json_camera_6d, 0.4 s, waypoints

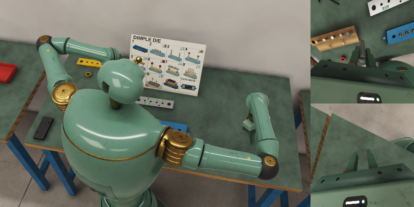R 450 164 1337, 15 82 56, -89 36 -28, 27. L -206 -83 1487, -1 61 79, 73 55 -41, 19. Base. Camera 1352, 0 -61 -79
{"right": {"position": [0.450, 0.164, 1.337], "rotation": [0.434, 0.450, -0.780, -0.888, 0.362, -0.284], "gripper": 0.027}, "left": {"position": [-0.206, -0.083, 1.487], "rotation": [0.682, -0.577, 0.449, 0.731, 0.546, -0.409], "gripper": 0.019}, "base": [0.000, 0.000, 0.000]}

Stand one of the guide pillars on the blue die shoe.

{"right": {"position": [0.450, 0.163, 1.337], "rotation": [0.434, 0.451, -0.780, -0.888, 0.362, -0.284], "gripper": 0.027}, "left": {"position": [-0.069, -0.029, 1.467], "rotation": [0.669, -0.589, 0.454, 0.743, 0.530, -0.408], "gripper": 0.000}, "base": [0.000, 0.000, 0.000]}
